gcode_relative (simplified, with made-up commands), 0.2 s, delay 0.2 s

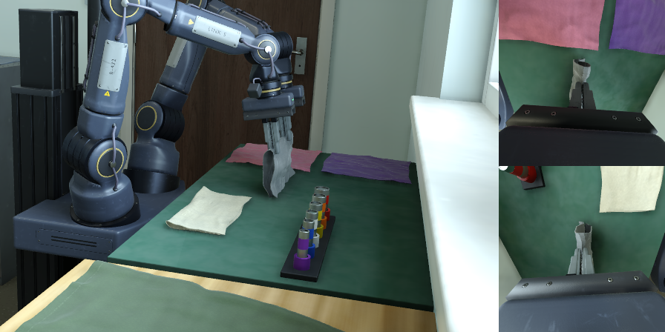R 437 -71 887, 20 0 -98, -98 0 -20, 2. L 438 89 886, 20 0 -98, 98 0 20, 2. Base. Camera 678 -1469 1206, -20 95 -25, 97 22 6

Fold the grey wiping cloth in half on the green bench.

T1 G91 G1 X-17.0 Y0.3 Z-10.1 A0.0 B-2.8 C0.0 S0.2
T2 G91 G1 X-16.8 Y0.3 Z-10.5 A0.0 B-2.5 C0.0 S0.8
